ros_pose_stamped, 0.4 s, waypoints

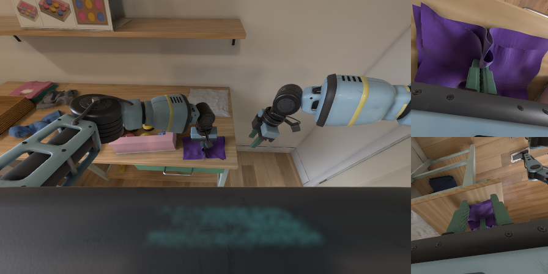R 423 -194 124, 3 21 -98, -100 9 -1, 40. L 467 6 14, -1 0 -100, -1 100 0, 3. Base. Head 0 52. Camera 89 0 573, 62 0 -79, 0 -100 0
right_pose: {position: {x: 0.4230, y: -0.1941, z: 0.1238}, orientation: {x: -0.671, y: 0.734, z: 0.069, w: 0.081}}
right_gripper: {position: 0.0398}
left_pose: {position: {x: 0.4667, y: 0.0059, z: 0.0139}, orientation: {x: 0.004, y: -1.000, z: 0.002, w: 0.003}}
left_gripper: {position: 0.0029}
base: {forward: 0.0000, left: 0.0000, turn_left: 0.000}
head: {pan: 0.000, tilt: 0.908}

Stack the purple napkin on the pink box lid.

right_pose: {position: {x: 0.4232, y: -0.1942, z: 0.1241}, orientation: {x: -0.671, y: 0.734, z: 0.069, w: 0.081}}
left_pose: {position: {x: 0.4665, y: 0.0062, z: 0.0315}, orientation: {x: 0.004, y: -1.000, z: 0.002, w: 0.004}}
left_gripper: {position: 0.0056}
head: {pan: -0.001, tilt: 0.908}
